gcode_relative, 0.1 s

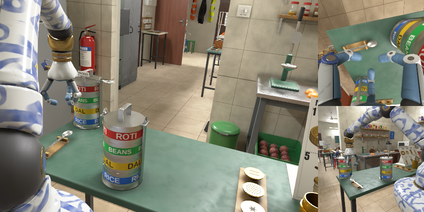R 502 296 139, 0 -1 -100, 79 -62 0, 40, tips 0 -31 134, 23 13 132, -23 13 132. Base. Camera -127 -288 474, 87 33 -37, 39 -92 9

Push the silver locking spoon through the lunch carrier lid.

G91 G1 X0.4 Y0.5 Z-0.5 A0.0 B0.0 C0.0 S43.9
M100 (thumb) 0.0 2.3 -0.3
M100 (index) 0.8 1.6 0.1
M100 (middle) -0.8 1.6 0.1
